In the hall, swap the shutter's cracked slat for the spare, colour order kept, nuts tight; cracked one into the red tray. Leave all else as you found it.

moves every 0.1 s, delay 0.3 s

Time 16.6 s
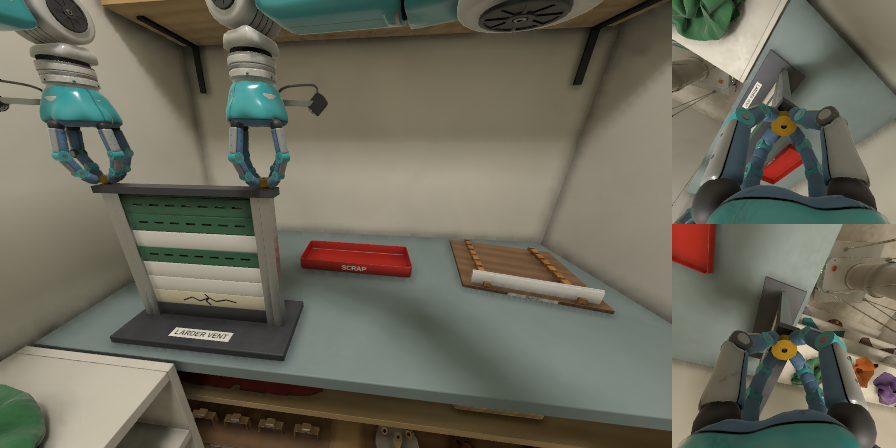C521 R473516336500600500465500406020t500484623i517500622m500517622r483500622e538467302 L405514345500600500400500508020t500516622i516500623m500483623r483500623e399467273 E488521

R500497498500446500500 L500497499500446500500
R500497498500446500500 L500497499501446500500
R501497498500450501500 L500497499501450500500
R501497499500469501500e501498501 L500497499500469500500
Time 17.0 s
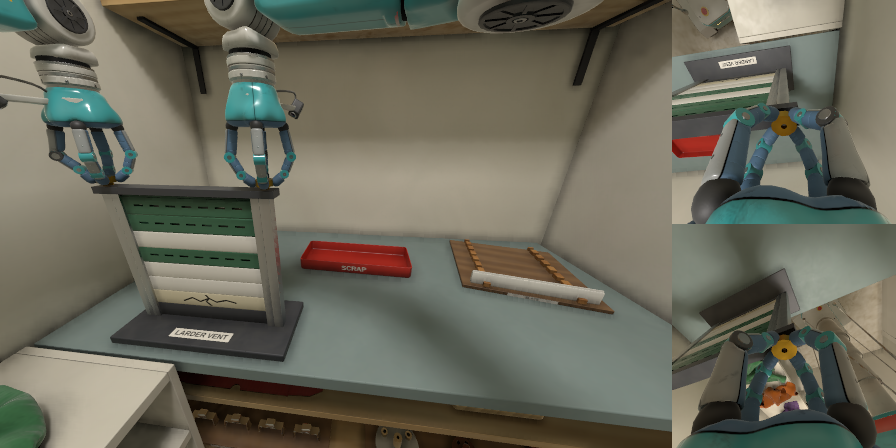C521 R473517336500600500535500406020t500484623i517500622m500517622r483500622e538467302 L406515345500600499419500441020t500516622i516500623m500483623r483500623e400467273 E488521

R500497499500489500500 L500497499500489500500
hold
hold
hold
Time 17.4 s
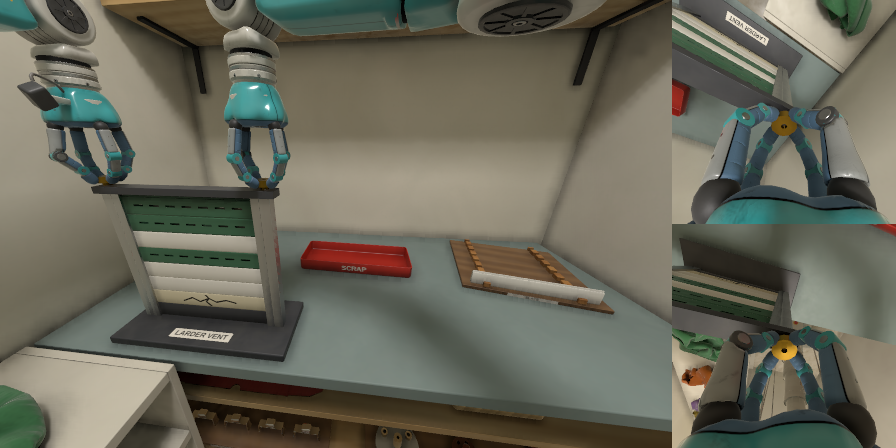C521 R473517336500600500581500441020t500484623i517500622m500517622r483500622e538467302 L406515345500600500465500406020t500516622i516500623m500483623r483500623e400466273 E488521

hold
hold
R501496498
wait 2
L500498498
Ri475499484r525499484
